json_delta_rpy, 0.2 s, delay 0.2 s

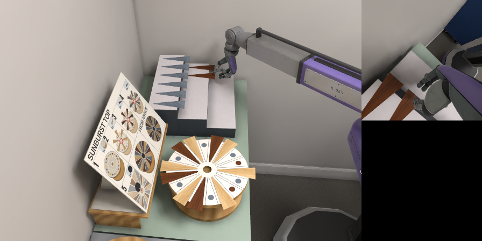R 631 -520 127, 71 3 -71, -70 -9 -70, 24, tips 15 28 122, 24 67 123, 6 67 123, -9 31 78, -18 32 70. Base. Camera 602 826 1109, 12 -71 -69, -99 -13 -4

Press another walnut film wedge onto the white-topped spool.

{"arm": {"position": {"x": 8.1, "y": -0.1, "z": 0.8}, "grip": 0.22, "thumb": {"thumb_x": 0.3, "thumb_y": 0.7, "thumb_z": 0.0}, "index": {"index_x": 0.0, "index_y": -1.7, "index_z": 0.0}, "middle": {"middle_x": 0.0, "middle_y": -1.9, "middle_z": 0.2}}}
